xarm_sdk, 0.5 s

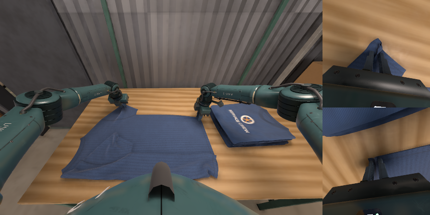R 570 -234 815, 0 1 -100, -100 -1 0, 14. L 680 265 817, 35 0 -94, 1 -100 0, 16. Base. Head 0 43. Camera 111 0 1329, 73 0 -68, 0 -100 0
right.set_servo_cartesian([569.7, -233.6, 814.7, -179.9, 0.5, -89.4])
right.set_gripper_position(105)
left.set_servo_cartesian([680.2, 265.5, 816.9, 179.9, -20.4, 0.9])
left.set_gripper_position(124)
base.move(0.0, 0.0, 0.0)
head.move(0.1, 42.9)

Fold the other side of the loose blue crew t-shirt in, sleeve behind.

right.set_servo_cartesian([563.8, -233.7, 812.8, -179.9, 0.1, -89.4])
right.set_gripper_position(45)
left.set_servo_cartesian([680.9, 266.6, 814.9, 180.0, -19.9, 0.8])
left.set_gripper_position(44)
base.move(-0.1, 0.0, 0.0)
